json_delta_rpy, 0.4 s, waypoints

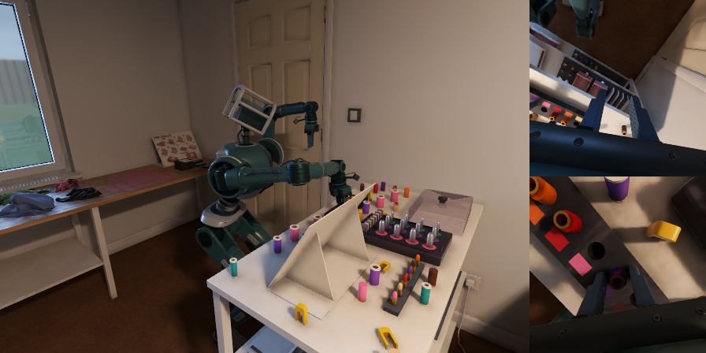R 482 80 47, 15 15 -98, 70 -71 0, 33. L 251 370 278, 0 0 -100, 0 100 0, 33. Base. Camera 649 -1223 603, -38 88 -30, 92 39 -3

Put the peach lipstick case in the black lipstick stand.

{"right": {"position": {"x": -3.9, "y": -7.8, "z": 34.7}, "rotation": {"roll": 0.0, "pitch": 0.0, "yaw": -0.7}}, "left": {"position": {"x": 34.0, "y": 17.3, "z": 5.5}, "rotation": {"roll": 2.3, "pitch": -8.9, "yaw": -14.6}}, "base": {"forward": -0.2, "left": 0.0, "turn_left": 0.0}}
